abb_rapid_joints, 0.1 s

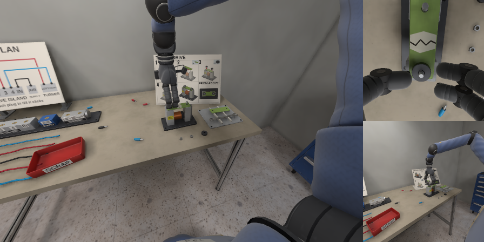R joints 139 27 -119 118 -67 36 -6, 627 -89 129, -1 -1 -100, -100 -5 1, 29, tips 0 -26 158, 15 25 160, -15 26 160. Torso joints 458. Base. Head -14 40. Camera 138 -24 434, 74 -19 -65, -24 -97 0
MoveAbsJ [139.1,27.3,-119.0,118.3,-66.7,36.0,-6.0], vmax, fine, tool0;
g_MoveTo 29.3;
Set_thumb [0.0,-26.4,158.2];
Set_index [15.2,25.2,160.3];
Set_middle [-15.2,25.6,160.5];
Set_torso [458.3];
Set_base [0.0,0.0,0.0];
Set_head [-14.1,39.9];

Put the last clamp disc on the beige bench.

MoveAbsJ [137.6,27.6,-119.2,119.2,-65.5,33.5,-4.9], vmax, fine, tool0;
g_MoveTo 21.0;
Set_thumb [0.0,-21.9,159.2];
Set_index [15.2,20.7,160.3];
Set_middle [-15.2,20.5,160.5];
